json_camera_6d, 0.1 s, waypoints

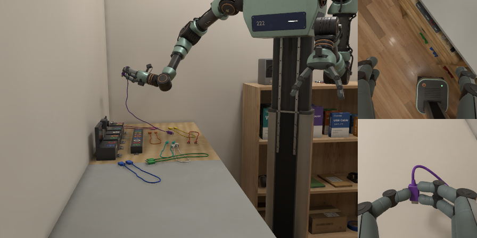R -285 -243 1885, -90 -25 35, 23 39 89, 10, tips 0 -19 131, 12 8 132, -12 8 132. L 451 -86 1175, -21 96 -18, -83 -8 55, 126, tips 0 75 145, 12 -74 147, -12 -74 147. Base. Camera 1228, -1 -99 -17
{"right": {"position": [-0.285, -0.243, 1.885], "rotation": [0.360, -0.886, 0.291, 0.234, 0.388, 0.892], "gripper": 0.010, "thumb": [0.000, -0.019, 0.131], "index": [0.012, 0.008, 0.132], "middle": [-0.012, 0.008, 0.132]}, "left": {"position": [0.451, -0.086, 1.175], "rotation": [-0.511, -0.266, -0.818, -0.833, -0.082, 0.547], "gripper": 0.126, "thumb": [0.000, 0.075, 0.145], "index": [0.012, -0.074, 0.147], "middle": [-0.012, -0.074, 0.147]}, "base": [0.000, 0.000, 0.000]}

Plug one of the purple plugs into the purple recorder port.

{"right": {"position": [-0.314, -0.247, 1.886], "rotation": [0.336, -0.907, 0.253, 0.239, 0.342, 0.909], "gripper": 0.000, "thumb": [0.000, 0.005, 0.112], "index": [0.012, -0.011, 0.118], "middle": [-0.012, -0.009, 0.121]}, "left": {"position": [0.452, -0.086, 1.175], "rotation": [-0.511, -0.257, -0.820, -0.834, -0.085, 0.546], "gripper": 0.126, "thumb": [0.000, 0.075, 0.145], "index": [0.012, -0.074, 0.147], "middle": [-0.012, -0.074, 0.147]}, "base": [0.000, 0.000, 0.000]}
